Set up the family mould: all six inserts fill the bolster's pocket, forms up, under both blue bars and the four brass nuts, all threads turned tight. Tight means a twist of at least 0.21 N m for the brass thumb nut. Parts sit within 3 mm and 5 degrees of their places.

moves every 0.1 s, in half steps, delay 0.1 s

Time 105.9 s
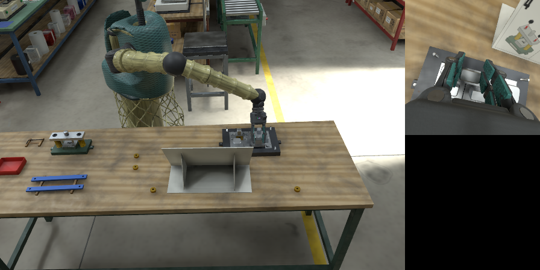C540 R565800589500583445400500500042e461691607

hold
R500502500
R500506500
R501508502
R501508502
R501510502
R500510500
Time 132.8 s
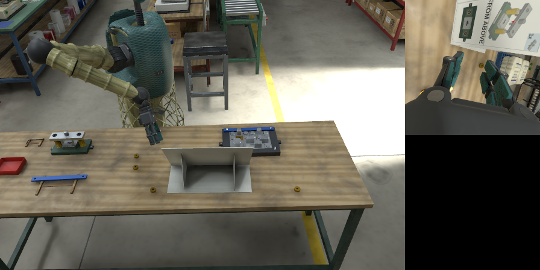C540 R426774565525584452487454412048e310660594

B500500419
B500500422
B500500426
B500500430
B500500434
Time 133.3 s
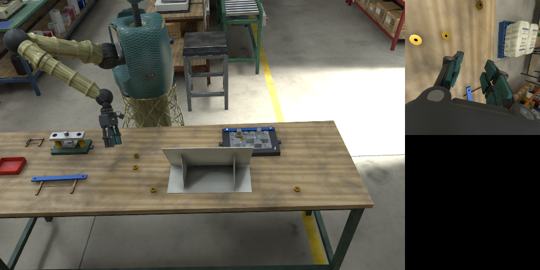C540 R372774563510584447462454420048e270660625

R503500501 B500500441
B500500447
B500500453
B500500460
R504498500 B500500468
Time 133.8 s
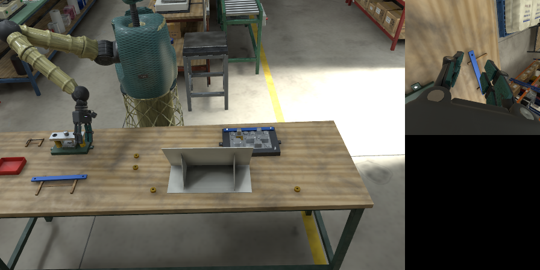C540 R334775572498584446446454430048e248660654

B500500475
B500500482
R503500498 B500500491
hold
hold
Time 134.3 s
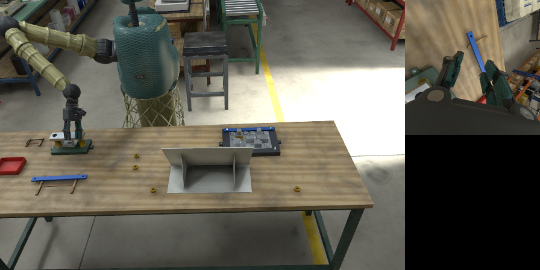C540 R320774577494584446440454435048e242660666

hold
hold
hold
hold
R498500478505494504500
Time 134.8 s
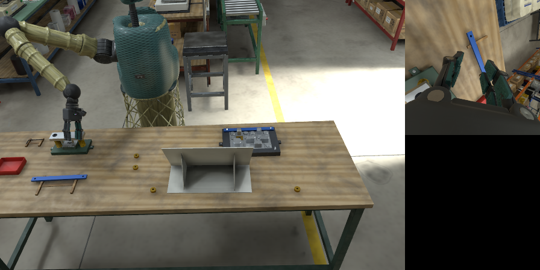C540 R321774577494584446440454435048e242660666

R491500453512488507500
R485504429521478510500
R482510414528468513500e553478449
R482520414530462514500e544504438
R483536423531460511500e529532434
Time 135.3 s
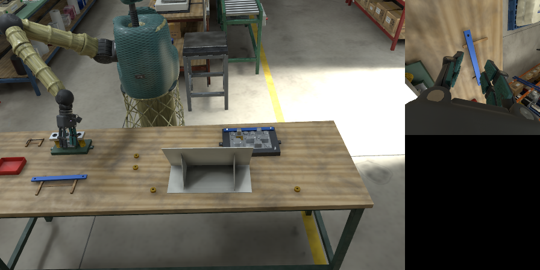C540 R317776561495592460458462417048e253655654

R484548432533458510500e521554429
R487566444536456508500
R491584460541458504500e525580417
R495580477533466500500e526564433
R501562490522478498500
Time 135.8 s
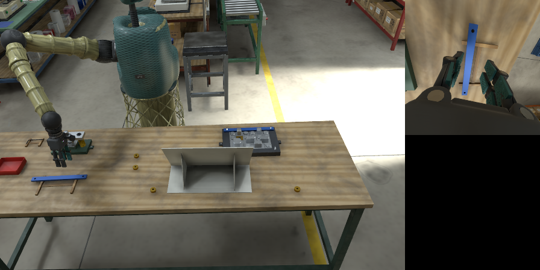C540 R314791546498599490492489401048e258670638

R500534500511488498500
hold
R501500502
hold
R500500500
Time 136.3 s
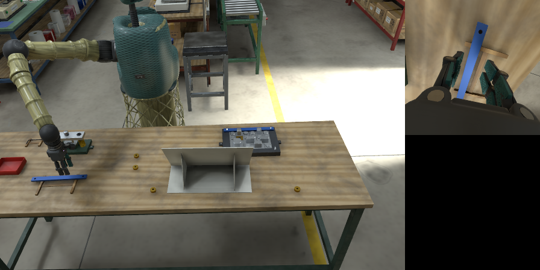C540 R314800545500600500503500400048e260677631

R481504500
R458510501
R438520500
R425530498501500502500
R437542498
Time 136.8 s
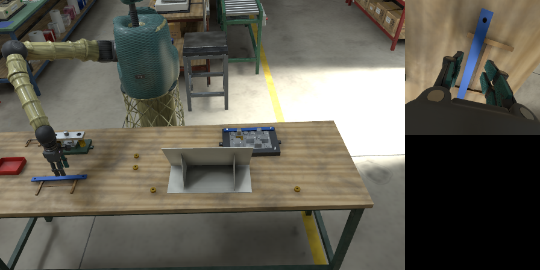C540 R304803545500600500503500400048e255681634

R457548499
R479544501498502501500
R493532500
R501518502
hold
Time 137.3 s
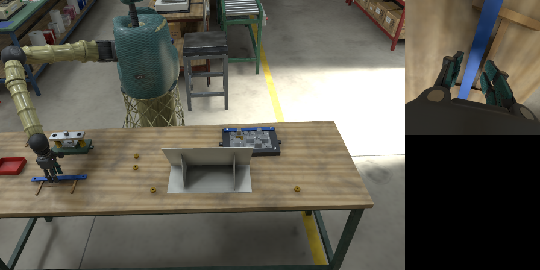C540 R295814545500600500502500400048e253687633

hold
hold
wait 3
R498498501
hold
hold
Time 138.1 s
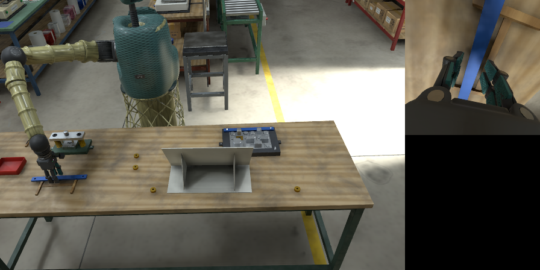C540 R295814545500600500502500400048e253687634

hold
R503500501500500500460
R503500501500500500460
R501500502500500500460
R500498500500500500490e505496497
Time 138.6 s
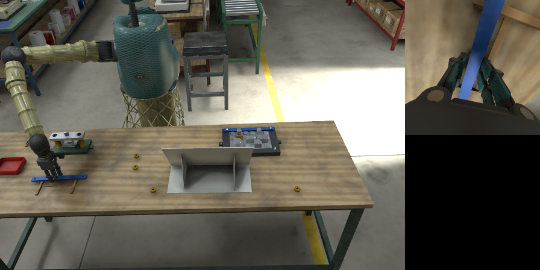C540 R295815545500600500502500400026e253687634

R500498500500500500490
R502498499500500500490
hold
hold
R501498502
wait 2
R503472501
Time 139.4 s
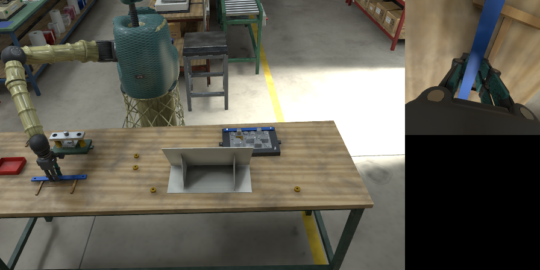C540 R295815545500600500502500400026e253686633

R503442501498500501500
R501408502491510501500
R502384506485520503500
R504370509478530502500e487414565
R506370513471536502500
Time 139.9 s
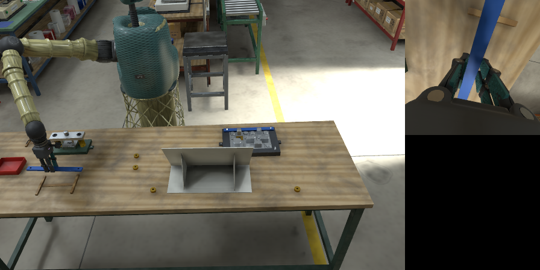C540 R295794545498600491492491401026e250676641

R509374521467538500500
R509378528466540498500
R507384536466540496500
R509386544467540493500
R512388552467536490500
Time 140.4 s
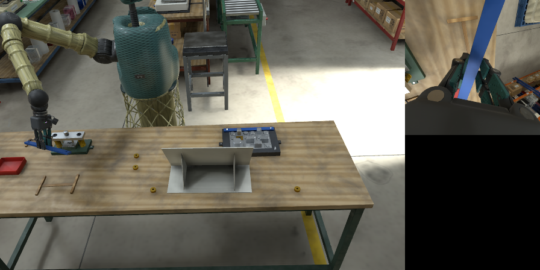C540 R296761552491592462457462418026e248654664

R515392560470530491500
R513412556478522493500
R509438544487514494500
R505468523493508497500
hold
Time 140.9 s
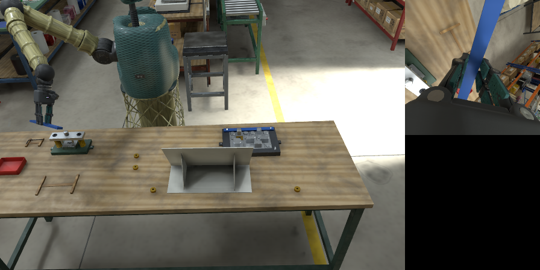C540 R299738566487583446438451439026e244644688

hold
hold
hold
B500500503
B500500509
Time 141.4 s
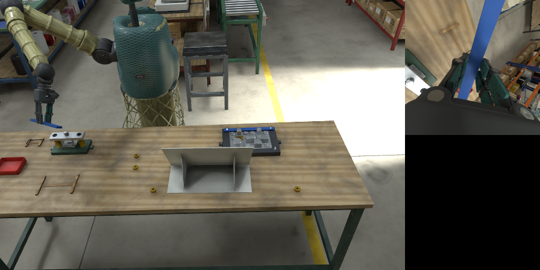C540 R299738566487583446438450439026e244643689

B500500517
B500500526
R504498500 B500500534
B500500541
R504498500 B500500548
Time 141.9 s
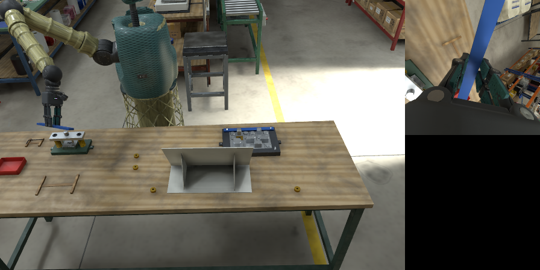C540 R315738558492583445444451434026e248643678

R504498500 B500500554
B500500560
B500500565
R504498502 B500500570
B500500575
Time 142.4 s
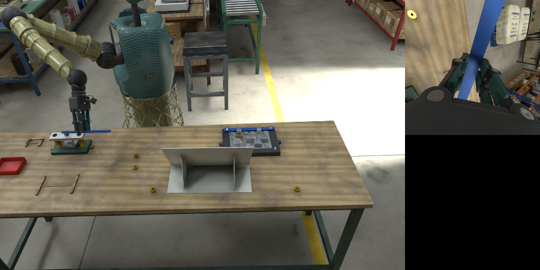C540 R358738546504583444459451423026e265643649

B500500578
R503496501 B500500581
B500500583
B500500583
R502498503 B500500585
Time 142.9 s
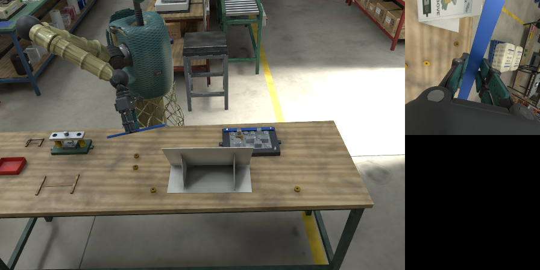C540 R418738544520583448484451415026e298643615

B500500585
B500500582
R499496503499498498500 B500500581
B500500577
B500500574
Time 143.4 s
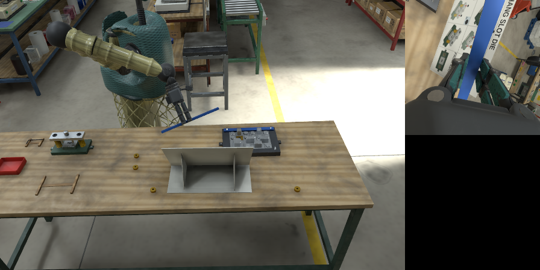C540 R483738564537583458514450414026e350643590

B500500570
R499498503 B500500564
R498498501 B500500560
B500500553
R498498501 B500500547
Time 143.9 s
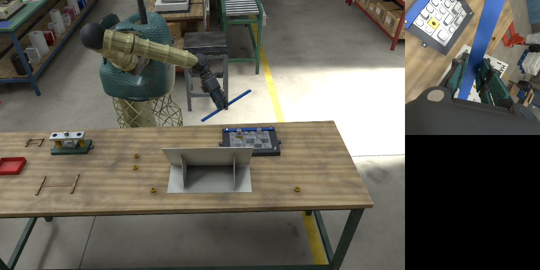C540 R522738590546583468533450420026e387643584

B500500540
R497498499 B500500532
B500500524
B500500517
R496498500500502500500 B500500509
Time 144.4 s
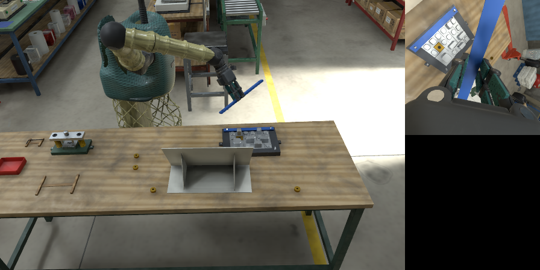C540 R538738605549583473542450424026e405643584

hold
hold
hold
R500498500
hold
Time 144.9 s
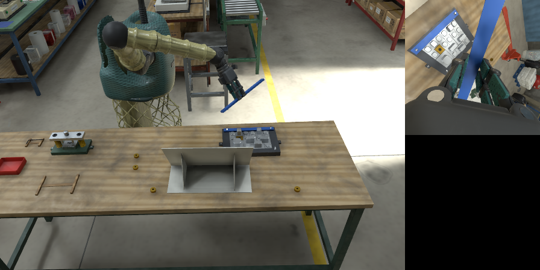C540 R538738605549583473542450424026e405643584

hold
R503500501
R521508491504504502500
R544520479508508505500
R570540464514514507500
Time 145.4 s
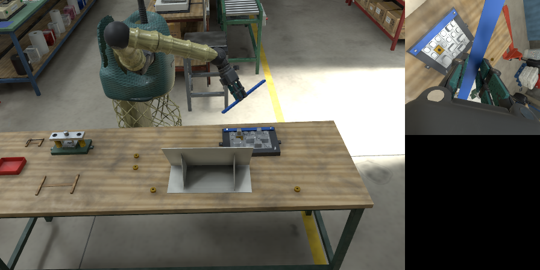C540 R543740603546585474541453421026e411644584

R584562457519522507500
R583582458522528505500
R570598464522532505500
R549610473525534513500
R536618482528536525500
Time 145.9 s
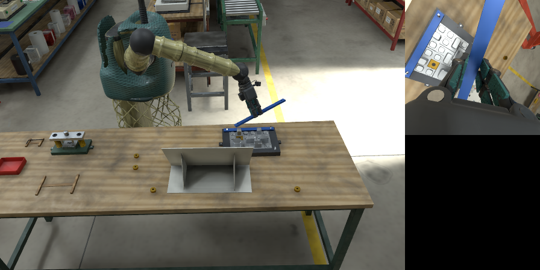C540 R561760593535592480523471407026e433651584

R523622488530534535500e610562512
R515616493531528540500e617548534
R507594500522520531500e589550523
R502568503512512518500e554550506
R496534500504506509500e523530499
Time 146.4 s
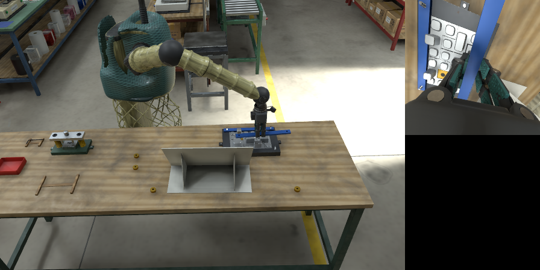C540 R566790591502600499502499400026e461667587

R496510500
hold
hold
hold
R500498500
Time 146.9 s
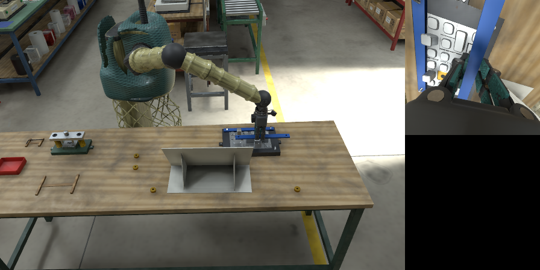C540 R566793591499600500500500400026e464671587

R493500497
R477504491
R459508484
R448512479
R448516479
